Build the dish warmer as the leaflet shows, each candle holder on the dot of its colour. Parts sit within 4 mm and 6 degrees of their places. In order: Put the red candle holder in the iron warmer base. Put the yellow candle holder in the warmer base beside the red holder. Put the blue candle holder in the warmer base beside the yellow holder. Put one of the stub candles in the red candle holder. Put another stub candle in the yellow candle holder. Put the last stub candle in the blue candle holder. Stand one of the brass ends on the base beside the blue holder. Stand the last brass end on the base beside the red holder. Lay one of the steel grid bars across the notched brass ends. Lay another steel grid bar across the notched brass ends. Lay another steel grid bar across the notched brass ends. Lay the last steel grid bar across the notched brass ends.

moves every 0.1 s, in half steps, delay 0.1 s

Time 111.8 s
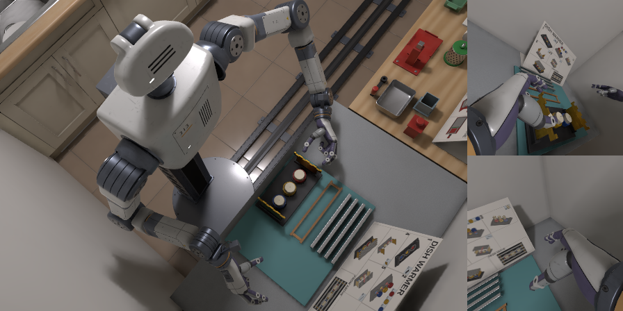C570 R492804255571570504503502400096t515489623i523604625m507605625r490540566l478539560e385800309 L544823358440524423421502562059t515489624i523415625m507415625r490460566l479461560e526759462

L513474429533494465500t500489500i500512500m500512500
L516486429533494465500t500491500i500512500m500512500
L515492427534494463500t500491500i500512500m500512500
L513494429534492463500t500491500i500512500m500512500
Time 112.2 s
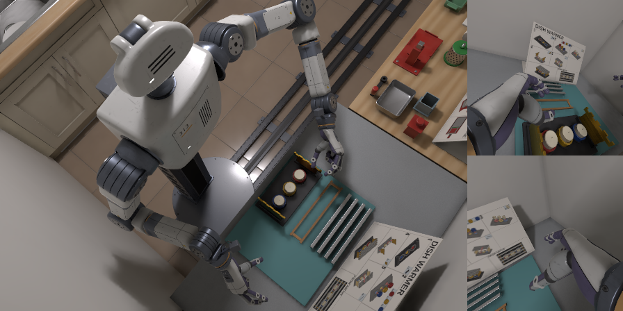C570 R492804255571570504503502400096t515489623i523604625m507605625r490540566l478539560e385800309 L547820343454557431420508560031t515476625i523430625m506430625r490460566l479461560e531756459

L515492427533492462500t500498499i500502500m500501500
L513494429533492462500t501487496i500507498m500506498r500500498l500500498
L512494427536492462500t500498499i500502499m500502499r499500500l500501500
L512496427536494462500t501487497i499508498m499508498r500500498l500500499e543508412
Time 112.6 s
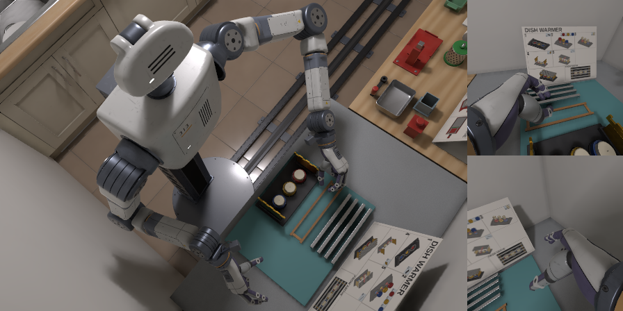C570 R492804255571570504503502400096t515489623i523604625m507605625r490540566l478539560e385800309 L551819328478582447420516558013t516466622i523438624m507437624r490460565l479461559e539757446

L512496427534494463500t502481493i498511497m499510496r500500497l500500498e539512400
L512502427534492463500t499503502i501499502m500500502r500500501l500500501e529518392
L512524430533492465500t500502501i501498501m500500501r500500501l500500501e514528386
L509546435530494467500t499512505i501494502m501494503r500500502e500536388
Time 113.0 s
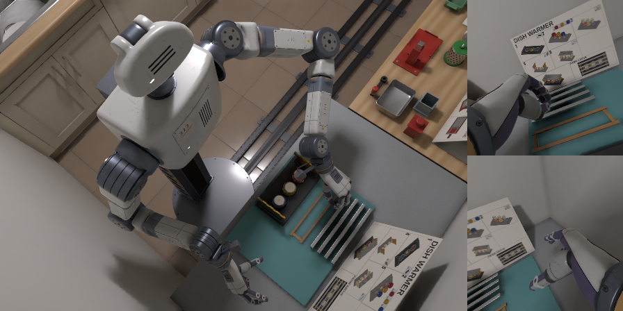C570 R493804255571570504503502400096t515489623i523604625m507605625r490540566l478539560e385801309 L555821313505595470423523560006t516462622i523441625m506441624r490460565l479461559e546761422

L505574456520496478500r500500501l500500501e484542419
L502592480510498487500e474544451
L500584497
L500564503t500501500
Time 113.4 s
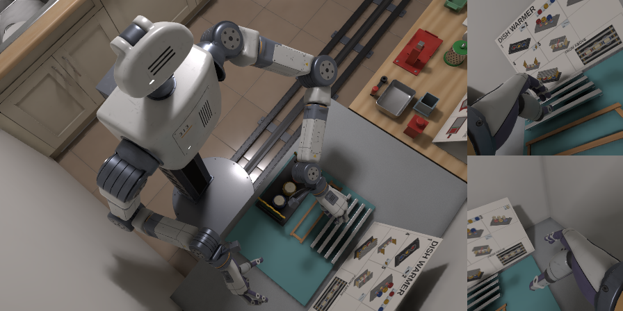C570 R493804255571570504503502400096t515489623i523604625m507605625r490540566l478539560e385801309 L556838307516597480425526561015t515468625i523438625m507438625r490460566l478461560e541770410

L500534503
hold
hold
hold
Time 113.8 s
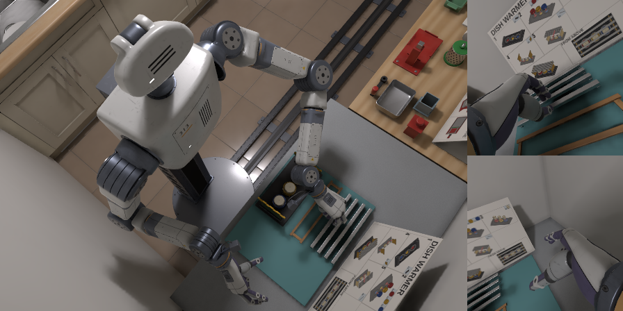C570 R492804255571570504503502400096t515489623i523604625m507605625r490540566l478539560e385800309 L556843307516596479425526561015t515468625i523438625m507438625r490460566l478461560e540772409

hold
L500510500
L499518498502500499500
L497520500
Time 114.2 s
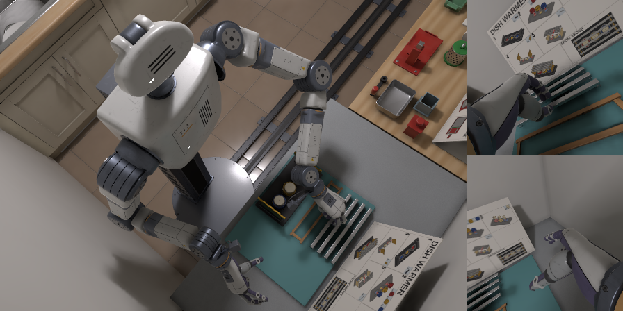C570 R492804255571570504503502400096t515489623i523604625m507605625r490540566l478539560e385800309 L556845307517596480425526561015t515468625i523438625m507438625r490460566l478461560e539773409

L500518500
L500514500
L500510500
L498508501
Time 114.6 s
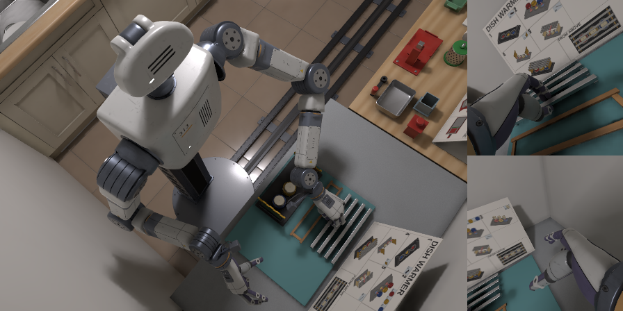C570 R492804255571570504503502400096t515489623i523604625m507605625r490540566l478539560e385800309 L556848307517596480425526561015t515468625i523438625m507438625r490460566l478461560e538774408

hold
L500502500
hold
hold
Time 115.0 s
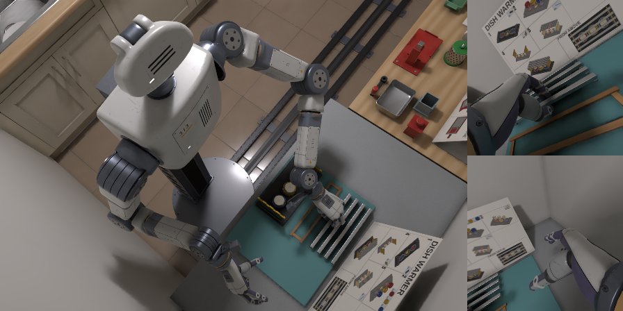C570 R492804255571570504503502400096t515489623i523604625m507605625r490540566l478539560e385800309 L556848307517596480425526561015t515468625i523438625m507438625r490460566l478461560e537775408

hold
hold
Lt500494500i500505500m500505500
hold
Lt500494500i500506500m500505500
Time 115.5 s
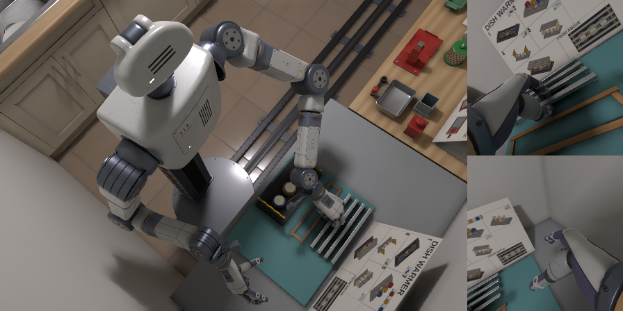C570 R492804255571570504503502400096t515489623i523604625m507605625r490540566l478539560e385800309 L556848307517596480425526561010t515466625i524441626m507440626r490460566l478461560e537775408

Lt500495498i500503499m499502499
Lt501486495i499506497m499505497r500500498l501499498
Lt502478491i498510496m499509495r500500497
L500498500t503476490i498511496m499510495l501500497
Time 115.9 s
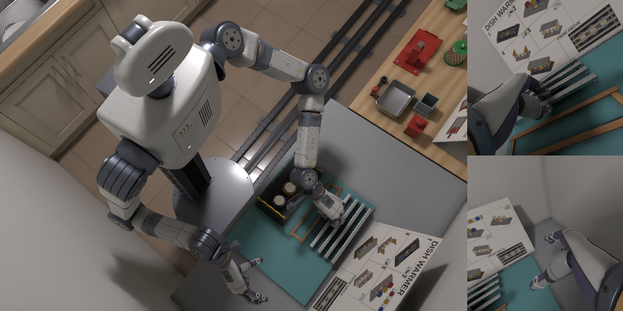C570 R492804255571570504503502400096t515489623i523604625m507605625r490540566l478539560e385801309 L556848307517597480425526561008t515464624i524442625m506441625r490460564l479460558e537775408

L500482500r500500497l501500497
L500462500r500500497e517480504
L502436499r500500497l500500498e525468508
L500416500t502478491r500500497l500500498e527462514
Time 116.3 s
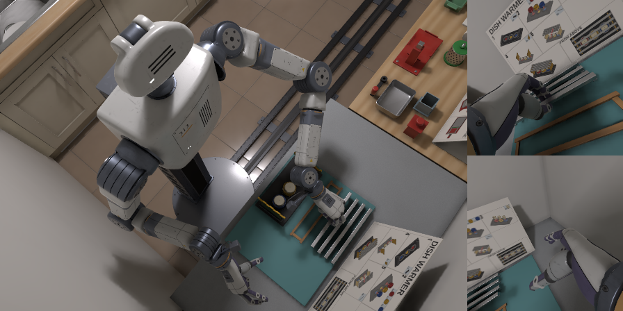C570 R493804255571570504503502400096t515489623i523604625m507605625r490540566l478539560e385800309 L556841307517596480425526561007t515463624i524442625m505441625r490460561l479460555e540771409

L497404503501500502500e528458515
L491404508503500503500i498512495r500499497l500499498e527458517
L469422526506500508500e521464522
L448444544510500512500e515472527
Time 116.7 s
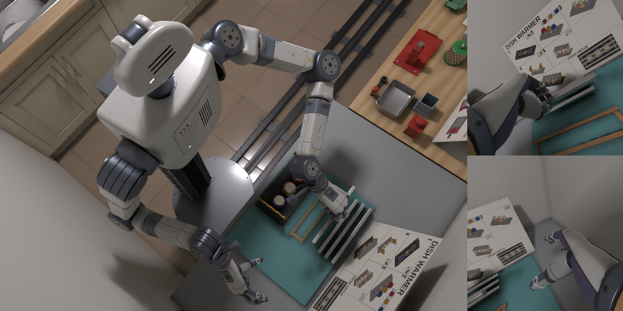C570 R493804255571570504503502400096t515489623i523604625m507605625r490540566l478539560e385800309 L552821310514597482424522561007t515463624i524442625m505441625r491459558l479460553e546762413

L434472555513500515500r499499499l500499498e507484530
L426492562515500518500e500494528
L425502563515500518500e498498528
L423504564515500518500t503478491r500499499e495500525
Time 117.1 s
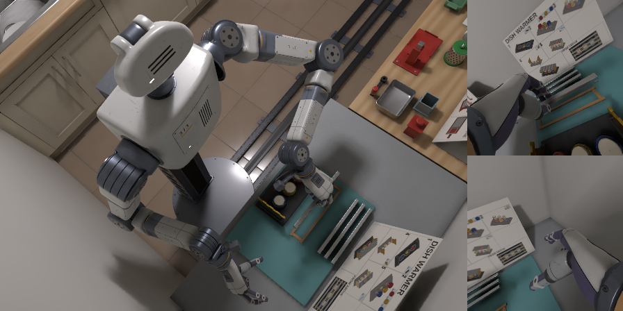C570 R492804255571570504504502400096t515489623i523604625m507605625r490540566l478539560e385801309 L537817323502600492422507563007t515463624i524442625m505441625r490459557l478459551e547760420

L423506564517498520500e494502524
L422506563517498520500e494504521
L425506563515500518500e494506521
L430512559514500517500e491510521
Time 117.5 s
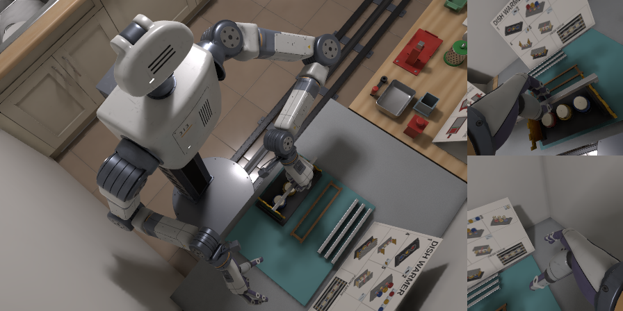C570 R492804255571570504504502400096t515489623i523604625m507605625r490540566l478539560e385800309 L521818336490599502422491562007t515464624i524442625m505441625r490458556l478459551e546760424

L451524541510500512500e489512515
L472536523506500508500e489514509
L489528509
hold
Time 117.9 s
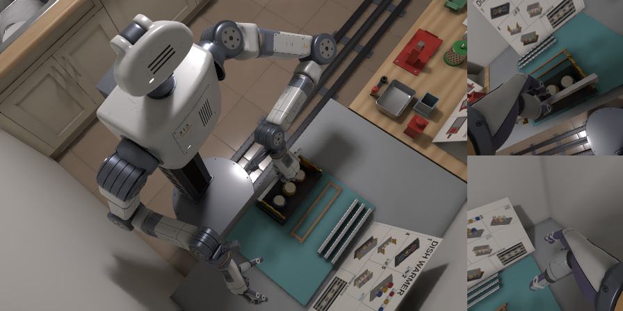C570 R492804255571570504503502400096t515489623i523604625m507605625r490540566l478539560e385801309 L512824344482598509423481561007t515464624i524442625m505441625r490458556l478459551e543763428

L500500497
hold
hold
hold
L500506500497500497500
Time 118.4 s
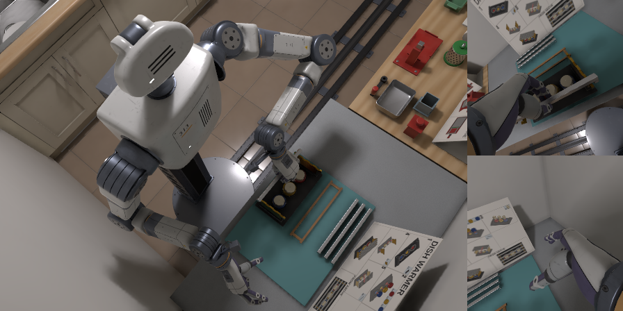C570 R492804255571570504503502400096t515489623i523604625m507605625r490540566l478539560e385801309 L512824344482598509423481561007t515464624i524442625m505441625r490458556l478459551e543764427

L497514500495498494500
L496516501
L497514500499500498500
L500512500
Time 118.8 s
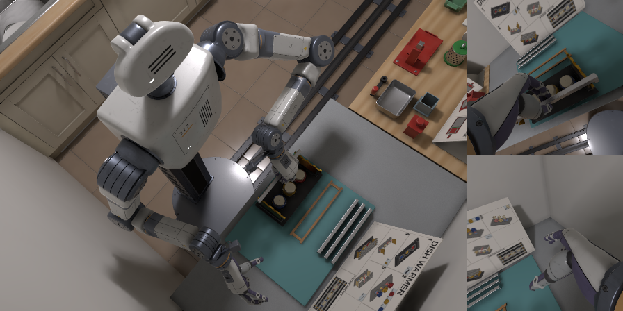C570 R492804255571570504503502400096t515489623i523604625m507605625r490540566l478539560e385801309 L511827344485599506422484561007t515464624i524442625m505441625r490458556l478459551e542766428

L502510499
L505506496497500497500
L505504496494500492500
L500504500488500486500
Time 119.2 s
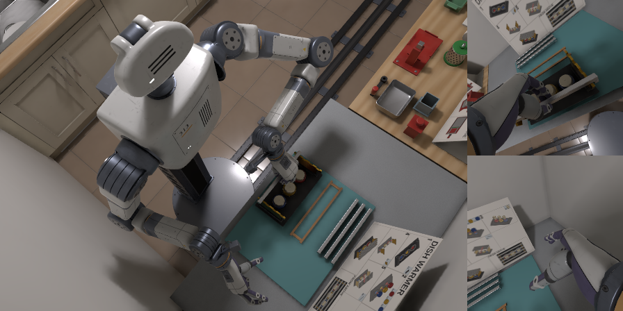C570 R493804255571570504503502400096t515489623i523604625m507605625r490540566l478539560e385800309 L512829343486599505422486561007t515464624i524442625m505442625r490458556l478459551e541767428

L497504503485500482500
L497504505485500482500
L497502503486500483500e488510510
L497502503491500489500
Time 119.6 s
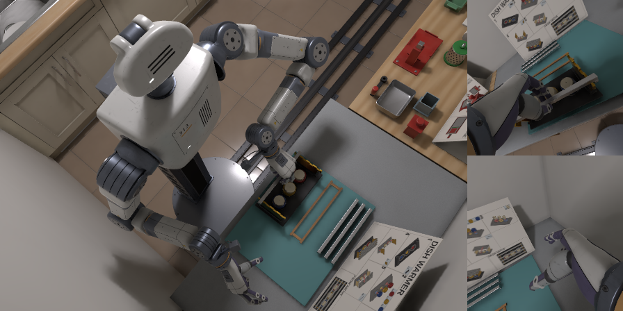C570 R492804255571570504503502400096t515489623i523604625m507605625r490540566l478539560e385800309 L512830343499600494421503562007t515464624i524443625m505442624r490458556l478459551e538769431

hold
L500500500
hold
Lt503482493i498508497m500507497r500499500
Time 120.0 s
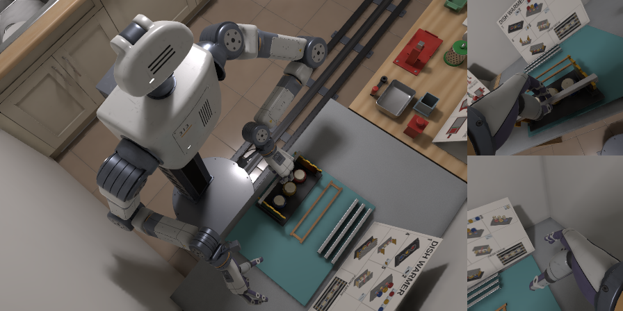C570 R492804255571570504503502400096t515489623i523604625m507605625r490540566l478539560e385800309 L512830343502600492422507562007t515464624i524443625m506442624r490458556l478459551e537770431

Lt501494498i499503499m500502499
Lt500501500i500499500m500499500r500501500
Lt500503500i500497500m500497500r500501500
hold
Li500498500
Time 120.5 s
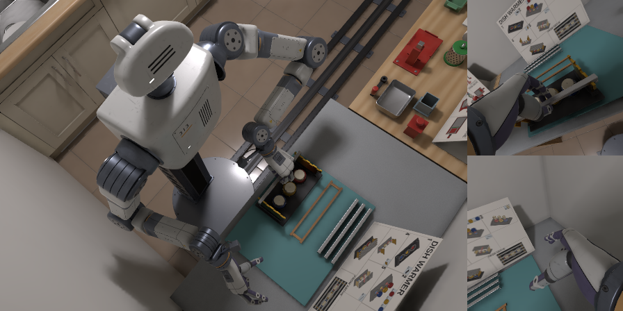C570 R492804255571570504503502400096t515489623i523604625m507605625r490540566l478539560e385800309 L512830343502600492422507562013t515467624i524440625m506439624r490458556l478459551e537770431

L500498500t500501500m500501500r500500501l500501501
L500478500m500500501r500502503l501502503
L506458495r500501506l500502505
L528454477499500498500i500499500m501499500e520480486
L551462458496500495500r500500503e525476477
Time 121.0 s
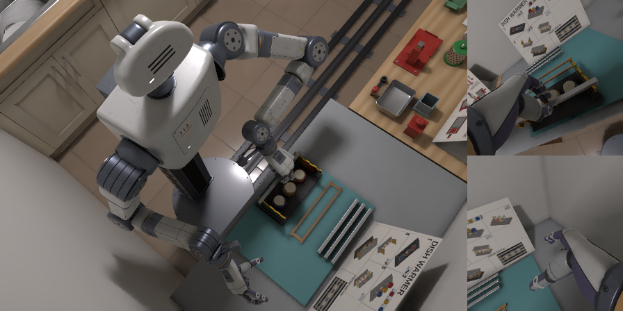C570 R492804255571570504503502400096t515489623i523604625m507605625r490540566l478539560e385800309 L513824342502600491422507562014t515468624i524439625m506439625r490460561l478461555e540767430

L569476442495500494500r500500502l501500502e524478472
L577490436495502494500r500500502e520482470
L578498437495502494500r500500502l501500502e515486472
L578498437494500492500r500500502l500500502e513488468
